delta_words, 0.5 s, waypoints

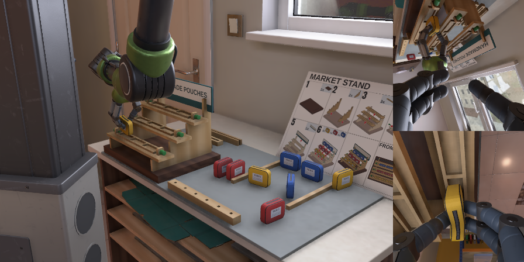R -242 425 1330, -16 94 31, -78 7 -62, 8, tips 0 -14 146, 12 12 147, -12 11 146. L -426 245 1410, 92 38 -10, 27 -41 87, 25, tips 0 22 146, 12 -20 147, -12 -20 147. Base. Camera 1419, -1 33 94, 100 3 0

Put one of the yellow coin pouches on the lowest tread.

R right 2 down 9 away 2 tipnear 3 ccw 1 tipleft 3 close 1t500501500i500499500m500499499 L right 0 close 1t500500500i500500500m500500500 B500500500
